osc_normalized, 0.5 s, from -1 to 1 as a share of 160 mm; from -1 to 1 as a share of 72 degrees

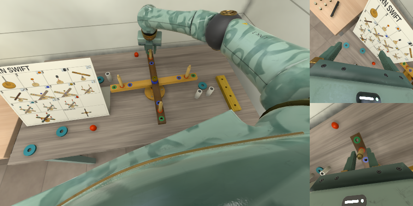R 638 -229 157, 24 -11 -97, -44 -90 0, 32. L 419 383 333, 47 18 -86, 35 -94 -1, 110. Base. Camera 99 -25 638, 43 -18 -89, -39 -92 0

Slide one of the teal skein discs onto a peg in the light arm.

[-0.082, -0.131, 0.426, 0.000, -0.001, 0.007, -0.27, 0.000, 0.000, 0.000, 0.000, 0.000, 0.000, -1.00, 0.000, 0.000, 0.000]
